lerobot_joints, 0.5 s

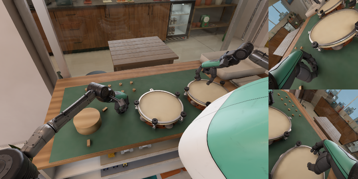R joints 114 66 -79 99 89 -69 8, 629 -269 121, -1 0 -100, 90 43 -1, 36, tips 15 21 124, 24 73 126, 7 72 125, -10 40 66, -22 39 60. L joints 116 61 -96 104 98 -52 -7, 605 176 27, -1 0 -100, -67 74 1, 18, tips 15 -31 124, 24 -63 126, 6 -64 125, -10 -40 63, -22 -40 57. Torso joints 114. Base. Camera 112 214 569, 75 -16 -64, -22 -98 -1
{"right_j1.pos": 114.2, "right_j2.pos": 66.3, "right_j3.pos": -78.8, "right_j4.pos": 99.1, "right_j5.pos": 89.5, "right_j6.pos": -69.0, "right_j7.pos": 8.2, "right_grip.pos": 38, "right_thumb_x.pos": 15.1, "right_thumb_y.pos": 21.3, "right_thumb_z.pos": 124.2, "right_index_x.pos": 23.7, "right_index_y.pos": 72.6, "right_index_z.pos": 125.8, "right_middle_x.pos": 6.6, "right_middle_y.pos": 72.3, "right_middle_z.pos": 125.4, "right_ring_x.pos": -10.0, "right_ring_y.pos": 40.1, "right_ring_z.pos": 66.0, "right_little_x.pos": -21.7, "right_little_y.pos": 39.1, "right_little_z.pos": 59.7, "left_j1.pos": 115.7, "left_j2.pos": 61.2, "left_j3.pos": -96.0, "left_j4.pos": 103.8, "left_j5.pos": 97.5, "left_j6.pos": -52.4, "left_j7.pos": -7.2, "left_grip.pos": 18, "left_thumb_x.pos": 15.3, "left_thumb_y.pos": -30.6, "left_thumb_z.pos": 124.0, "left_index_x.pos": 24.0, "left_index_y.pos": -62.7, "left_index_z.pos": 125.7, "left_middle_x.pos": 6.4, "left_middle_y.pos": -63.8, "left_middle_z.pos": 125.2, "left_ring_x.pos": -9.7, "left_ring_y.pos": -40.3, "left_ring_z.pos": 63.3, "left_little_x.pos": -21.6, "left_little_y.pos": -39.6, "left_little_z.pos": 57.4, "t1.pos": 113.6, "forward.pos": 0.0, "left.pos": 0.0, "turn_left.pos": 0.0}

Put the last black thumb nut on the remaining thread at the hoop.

{"right_j1.pos": 116.6, "right_j2.pos": 66.5, "right_j3.pos": -81.4, "right_j4.pos": 99.1, "right_j5.pos": 90.3, "right_j6.pos": -68.4, "right_j7.pos": 8.2, "right_grip.pos": 38, "right_thumb_x.pos": 15.3, "right_thumb_y.pos": 20.8, "right_thumb_z.pos": 124.9, "right_index_x.pos": 23.7, "right_index_y.pos": 72.6, "right_index_z.pos": 125.8, "right_middle_x.pos": 6.6, "right_middle_y.pos": 72.3, "right_middle_z.pos": 125.3, "right_ring_x.pos": -10.1, "right_ring_y.pos": 40.3, "right_ring_z.pos": 65.3, "right_little_x.pos": -21.5, "right_little_y.pos": 39.2, "right_little_z.pos": 59.8, "left_j1.pos": 123.1, "left_j2.pos": 60.2, "left_j3.pos": -96.6, "left_j4.pos": 104.8, "left_j5.pos": 96.6, "left_j6.pos": -56.7, "left_j7.pos": 2.7, "left_grip.pos": 3, "left_thumb_x.pos": 16.4, "left_thumb_y.pos": -44.2, "left_thumb_z.pos": 120.0, "left_index_x.pos": 22.7, "left_index_y.pos": -55.5, "left_index_z.pos": 123.8, "left_middle_x.pos": 6.3, "left_middle_y.pos": -57.7, "left_middle_z.pos": 122.8, "left_ring_x.pos": -9.6, "left_ring_y.pos": -40.2, "left_ring_z.pos": 59.2, "left_little_x.pos": -21.0, "left_little_y.pos": -39.9, "left_little_z.pos": 53.6, "t1.pos": 112.4, "forward.pos": -0.1, "left.pos": -0.1, "turn_left.pos": 0.0}
